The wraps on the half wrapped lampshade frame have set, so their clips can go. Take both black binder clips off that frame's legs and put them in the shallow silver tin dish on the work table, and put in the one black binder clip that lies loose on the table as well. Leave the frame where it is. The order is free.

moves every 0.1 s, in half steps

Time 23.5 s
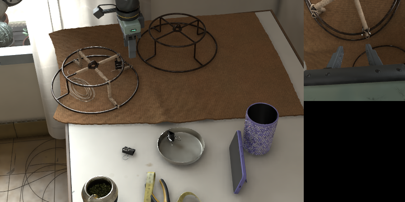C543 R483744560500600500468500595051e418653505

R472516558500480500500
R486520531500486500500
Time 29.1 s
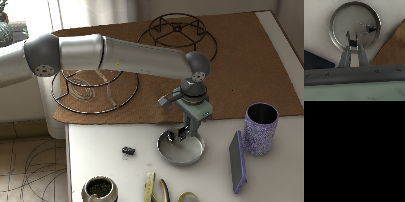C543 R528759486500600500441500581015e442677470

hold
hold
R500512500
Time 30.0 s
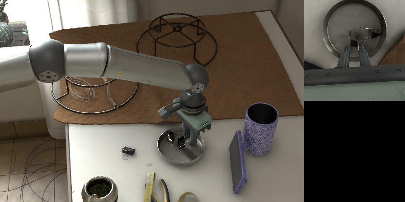C543 R528769486500600500441500581020e444682471

R500504500500500500512
R500500500
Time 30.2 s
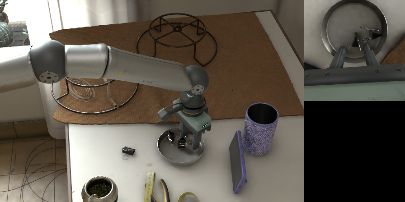C543 R528770486500600500441500581042e444682471

hold
hold
R500488500
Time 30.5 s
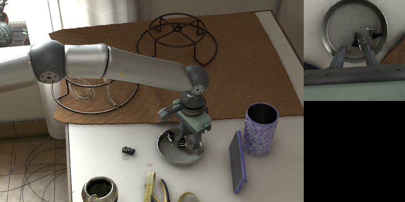C543 R528770486500600500441500581042e444683471

R500472500500498500500
R496448501500494500500
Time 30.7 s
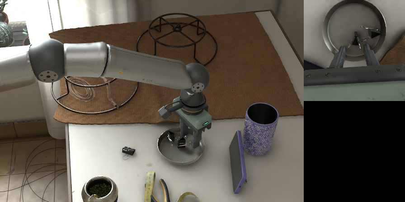C543 R528767486500600500440500580042e444681471

R486434498500488500504
R454440492500480500500
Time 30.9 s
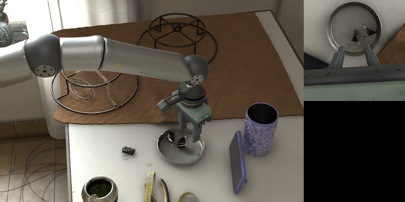C543 R527760486500600500437500578046e442676470

R426460488500472500503
R410476485500468500500
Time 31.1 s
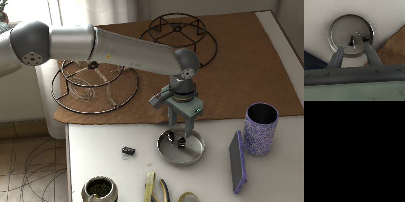C543 R519755485500600500429500571049e436664467

R407490484500468500503
R402498484500468500500
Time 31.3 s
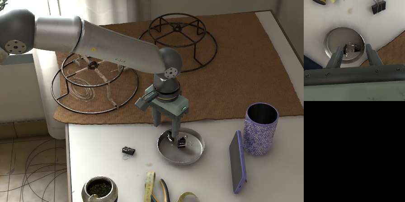C543 R509754483501600500421501562052e430654464

R402502484499468502503
R410506485499470502500
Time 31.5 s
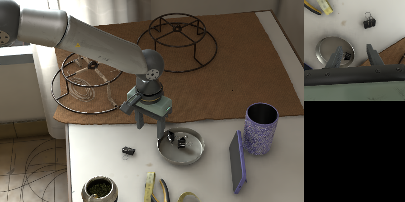C543 R498754482501600499414501551055e424647462

R423512487499474502500
R446516492499482502500
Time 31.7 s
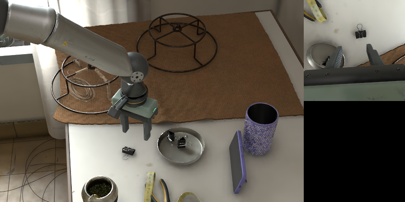C543 R491755480501600499410501544055e419642460

R472518496499488502500
R490512497
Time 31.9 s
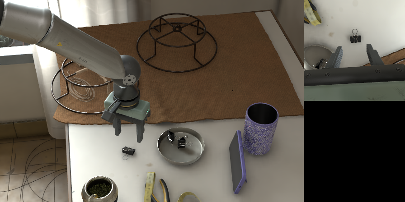C543 R486757480500600499408501539055e418641459

hold
R500500500
hold
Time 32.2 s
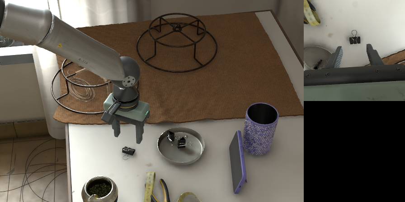C543 R486757479500600499407500537055e419642459

R500504500
R501516498
